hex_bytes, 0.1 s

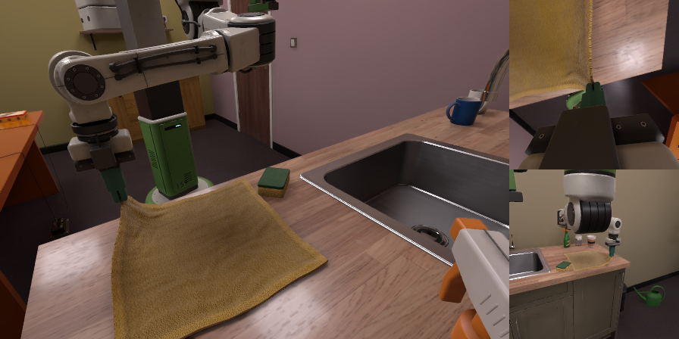R -284 266 424, 0 100 0, -90 0 -44, 2. Camera 1251, -2 46 89, 100 5 0

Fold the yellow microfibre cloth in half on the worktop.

80B7DA7C28008007FFFFF
